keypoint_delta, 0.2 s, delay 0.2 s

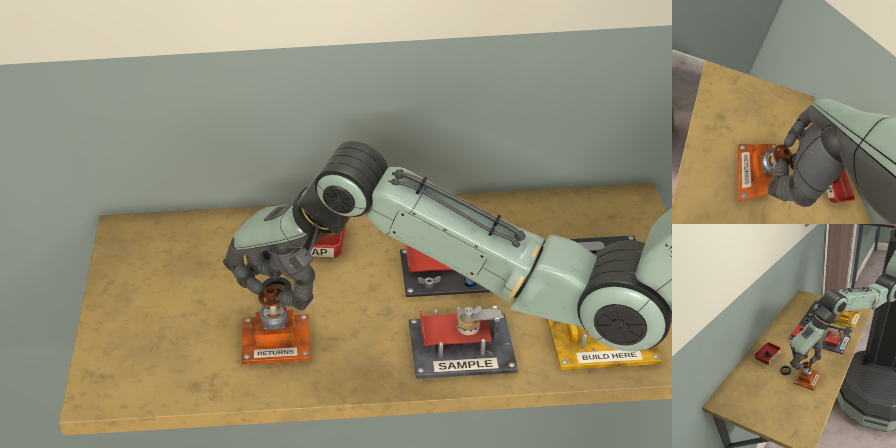R -129 1020 1097, 0 100 -1, -84 1 54, 15, tips 22 32 129, 23 80 131, 8 53 81, -13 50 72. Camera 1094, -3 63 77, 100 4 0

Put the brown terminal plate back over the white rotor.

R504504498489501505497499502t500501499i500497499m500500500r500500500
